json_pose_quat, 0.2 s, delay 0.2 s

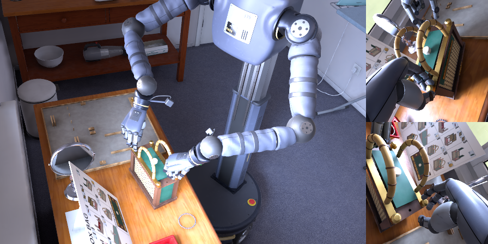R 552 -80 164, 0 -1 -100, 93 36 -1, 25, tips 15 29 124, 27 78 127, 6 61 125, -10 41 66, -22 39 60. L 547 127 146, 0 0 -100, -48 88 0, 7, tips 15 -34 124, 24 -58 125, 5 -56 123, -10 -43 56, -22 -41 51. Base. Camera 1247 683 1202, -58 -46 -67, -68 73 9
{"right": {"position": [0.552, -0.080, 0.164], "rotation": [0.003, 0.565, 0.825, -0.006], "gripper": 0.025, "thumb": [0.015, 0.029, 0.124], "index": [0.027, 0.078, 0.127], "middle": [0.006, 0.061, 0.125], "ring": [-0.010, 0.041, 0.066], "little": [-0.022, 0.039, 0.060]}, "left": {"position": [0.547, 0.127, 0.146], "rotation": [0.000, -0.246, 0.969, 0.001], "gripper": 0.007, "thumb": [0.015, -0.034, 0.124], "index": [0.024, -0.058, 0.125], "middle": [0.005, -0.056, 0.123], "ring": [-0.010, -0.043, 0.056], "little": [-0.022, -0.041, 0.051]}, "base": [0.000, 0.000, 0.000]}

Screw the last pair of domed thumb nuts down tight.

{"right": {"position": [0.552, -0.075, 0.167], "rotation": [0.001, 0.559, 0.829, 0.000], "gripper": 0.020, "index": [0.023, 0.059, 0.124], "middle": [0.007, 0.069, 0.127], "ring": [-0.010, 0.041, 0.065], "little": [-0.021, 0.039, 0.060]}, "left": {"position": [0.546, 0.124, 0.147], "rotation": [0.000, -0.245, 0.970, -0.001], "gripper": 0.000, "thumb": [0.014, -0.058, 0.114], "index": [0.022, -0.049, 0.122], "middle": [0.005, -0.046, 0.118], "ring": [-0.011, -0.043, 0.056], "little": [-0.021, -0.041, 0.052]}}
